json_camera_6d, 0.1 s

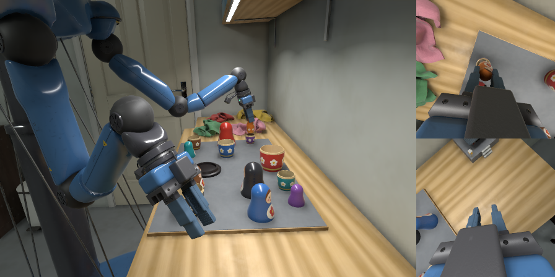R -13 148 422, 54 84 -4, -52 30 -80, 28. L 211 -99 1219, 31 89 34, 15 31 -94, 28. Base. Camera 449, -6 -95 -32
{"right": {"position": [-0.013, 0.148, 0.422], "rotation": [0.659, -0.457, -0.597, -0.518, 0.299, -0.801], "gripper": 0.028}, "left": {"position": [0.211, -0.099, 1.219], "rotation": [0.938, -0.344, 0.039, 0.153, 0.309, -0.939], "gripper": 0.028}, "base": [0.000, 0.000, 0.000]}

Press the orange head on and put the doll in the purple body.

{"right": {"position": [-0.013, 0.149, 0.421], "rotation": [0.659, -0.457, -0.597, -0.518, 0.300, -0.801], "gripper": 0.028}, "left": {"position": [0.210, -0.099, 1.223], "rotation": [0.938, -0.345, 0.039, 0.154, 0.312, -0.938], "gripper": 0.001}, "base": [0.000, 0.000, 0.000]}
